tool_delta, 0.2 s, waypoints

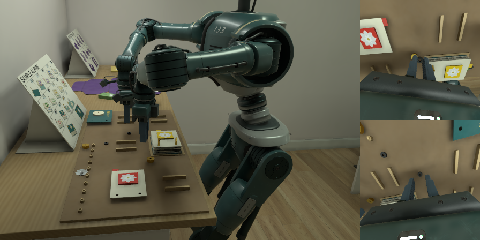R -188 452 1174, -1 100 -1, -14 1 99, 28. L -101 438 969, -1 100 0, 16 0 99, 15. Base. Camera 527, 1 36 93, 100 -3 0

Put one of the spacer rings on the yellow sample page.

R499500500500500500500 L484536499500499474495 B500500500
